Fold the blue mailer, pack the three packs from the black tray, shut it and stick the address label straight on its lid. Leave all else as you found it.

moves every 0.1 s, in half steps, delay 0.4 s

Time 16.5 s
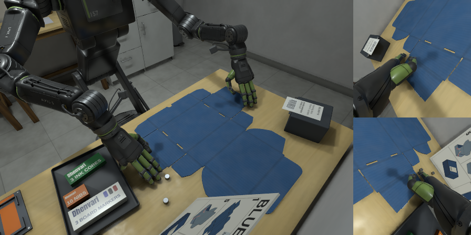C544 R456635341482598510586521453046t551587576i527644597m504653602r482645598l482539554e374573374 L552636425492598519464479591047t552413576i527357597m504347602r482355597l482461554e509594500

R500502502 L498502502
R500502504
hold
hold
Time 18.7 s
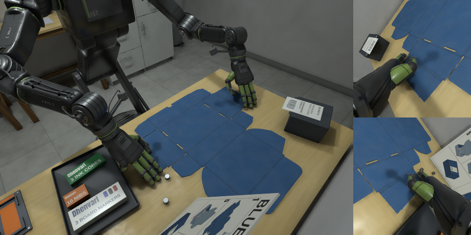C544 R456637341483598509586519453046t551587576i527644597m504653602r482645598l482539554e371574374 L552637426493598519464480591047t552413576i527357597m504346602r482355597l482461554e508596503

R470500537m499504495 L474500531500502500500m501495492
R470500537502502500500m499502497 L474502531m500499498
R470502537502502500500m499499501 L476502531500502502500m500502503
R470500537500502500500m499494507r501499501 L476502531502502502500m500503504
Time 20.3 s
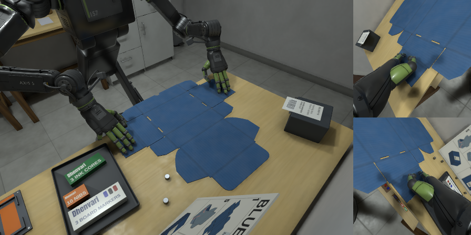C544 R430637373485598509584518449046t552587575i527644597m504654602r482645598l482539554e341571379 L530638453494598518469480593050t552412575i527356596m504338590r482354596l482461554e500606534

Rm500500499 Lt501500499i500500501m501499499r500503502
R494506506 L498504506i500498498m501497495r500498497
R492502508 L491504512i501495493m501495492r499495493
R492500510m499494506 L487504515t499500501m501496493r499495493
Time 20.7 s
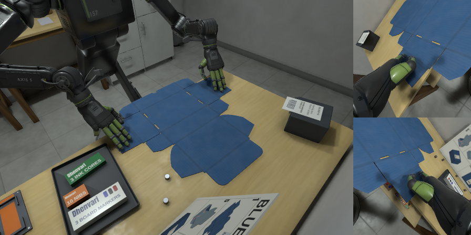C544 R428636375485598509584518449046t552587576i527644597m505654602r482646597l482539554e340571380 L529638454494598518469481593047t552412575i526358599m504343597r482357600l482461554e499606535

R491502512m499490510 L487502515i501495493m501496493r500497495
R489502511m500488513 L487500515i501495493m500498496r500501501
R487502511502498502500m501492510 L487500515i502495493m500499499r501503504
R487504511m502495507 L487498513502498500500i501498497m499502503
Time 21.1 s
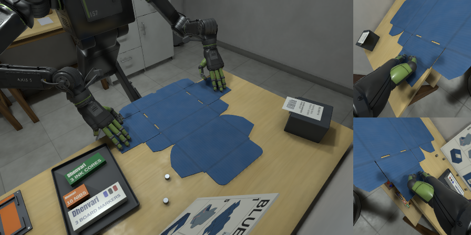C544 R427637376483598510584519449048t551587576i527644597m504657597r482646597l482539554e339570380 L528638456494598518469481593050t553412574i527356596m505340593r482354595l482461554e499606537

R487504511m503495507 L487500513t501500499i500503503m498504506r501504506
R490504509m504494508 L489502511i499504506m498510513r501505507
Rm504492509 Li499505507m498513516
Rm503495505 Lt500500499m499513516r501507508
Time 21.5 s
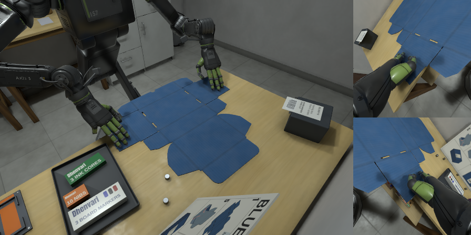C544 R426636378484598509584518450046t551587576i527644597m503654601r482646596l482539554e337569381 L525639459493598519468480593053t552412575i528351589m505338590r482353594l482461554e498606540

Rm501502497 Lm500514515
Rm500506492 Li499500500m500514515r501503503
Rm498506492e504510502 Li500499499m501514515r501500499
Rm497505492e501526510 Lt500500501m501515515r501495494
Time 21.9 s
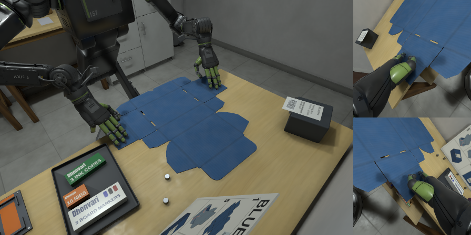C544 R424636379485598509584518449046t551587576i527644597m506653603r482646596l482539554e336569381 L524638460494598518468481593048t553412574i527355596m504343598r482357599l482461554e497606542

Rm496505492e499538516 Lm502514513r501495493
R502500502m496505492e499542520 Lm502511511r500496495
Rm498505492e499544524 Lt499500501r499500500
Rm501499501e501548526 Lm501512511
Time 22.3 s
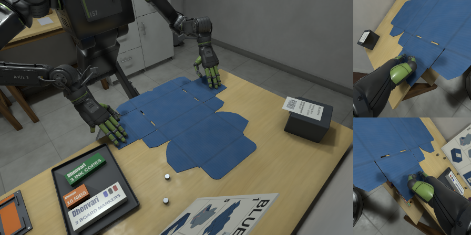C544 R424637379483598510584519450049t551587576i527644597m505658596r482646596l482539554e336571382 L524638459495598517467482593047t552412574i527355596m504345601r483357600l482461554e497606542

Rt501500500i500499500m503494509r500501499e500550530
R498500502t501500499e504552534 Lm500512512r500501501
R498500502i501499500m502497504r500502498e508554538 Lm499513512
R498502504502500502500t501500498m502500499r500500499e512558541 Lm498511511
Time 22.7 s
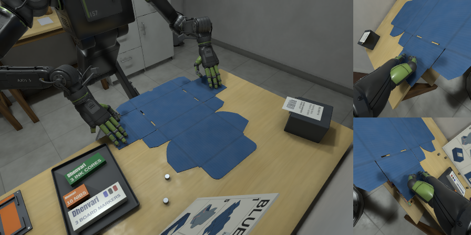C544 R424637379483598511584520450051t551587576i527644597m501663589r482646596l482539554e336581387 L524638460495598516467483593047t552412575i527355596m505346601r483354596l482461554e496607542

Ri500501500m503503496e518560545 Lt500501501m498510511
Rm503505492e526562549 Lm498508509
R500502504t500500501m502505492r500503497e531560552
Rm500503495r500505493e528546539
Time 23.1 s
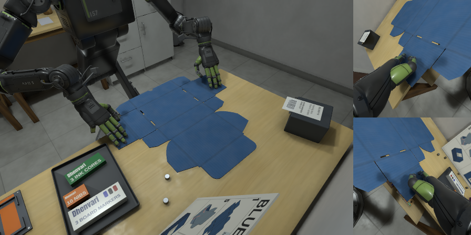C544 R424637379484598510584519450047t552588574i527643597m504657597r482647596l482539554e336592395 L524638460495599516467483593046t551412575i527355596m505347602r483355597l482461554e496606542

Rt499500501m498497504r500505493 Lm500510510
Rt499500501i500499501m498494509r500502496 Lm500509510
Ri501500499m498492510r500497504 Lm501508509
Rt500500499i502501498m498488514r500495506 Lm501507508
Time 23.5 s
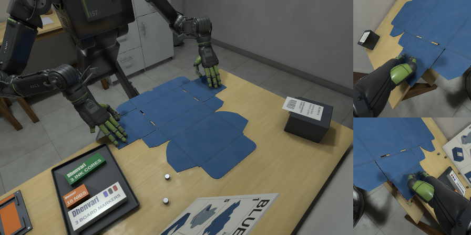C544 R424637379483598511584520450051t553587574i526644596m507662590r482647595l482539554e341604406 L523638460495599516468483593048t551413576i527355596m504346601r483355597l482461554e496607542

Ri501500499m498487515 Lm501503504
R498502502502500502500i500500501m498487514r500498503 Lm501500500e518486501
Rt501501499m499487513 Lm500498497e537466514
Ri499499501m499487513 Lm500496493e549452517
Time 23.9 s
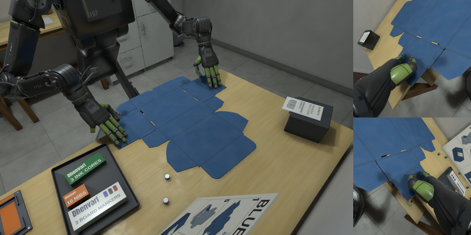C544 R424637379484598510584519450048t552587575i527644596m504657596r482647595l482539554e342605406 L524638460495599516468483593048t552413576i527355596m504345601r483355597l482461554e496607542

Rt500500501m500489511 Lm499496494e551448515
Rm501491509 Lm499501501e547446512
Rm502493509 Li500498496m498509510r500501502e544448508
Rt499499501m503494507 Lt500500499i500496493m499512515r499502504e540448506
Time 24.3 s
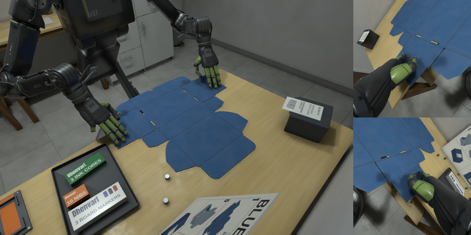C544 R425636379485598509585518450045t553588573i527644597m503653602r482645597l482539554e341605406 L523638460494598518468481593050t552413576i527355596m505341595r483355597l482461554e502601546

R496508502m503495506 Lm499513515r499503505e528462501
Rm502498502 Lt501499498i500497495m500511513
Rt500500501m501506493 Li500499499m501512513r500499499
Rm499506493 Lt501499498i501500500m502512513r500495493
